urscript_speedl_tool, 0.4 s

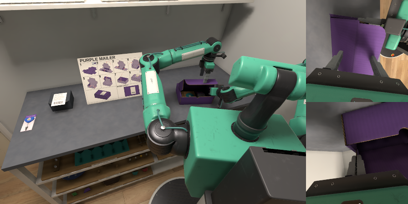R 432 633 845, -3 48 88, -100 0 -3, 2. L 344 545 845, 0 100 -2, 1 -2 -100, 76. Base. Camera 747, 3 67 74, 100 -4 0

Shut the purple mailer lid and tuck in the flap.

speedl(in_tool([0.000, 0.000, 0.000, 0.00, 0.00, 0.00]), a=5) # right
rq_move(255) # right
speedl(in_tool([-0.001, -0.034, 0.081, 0.06, 0.00, 0.00]), a=5) # left
rq_move(78) # left
set_base([0.000, 0.000, 0.000])
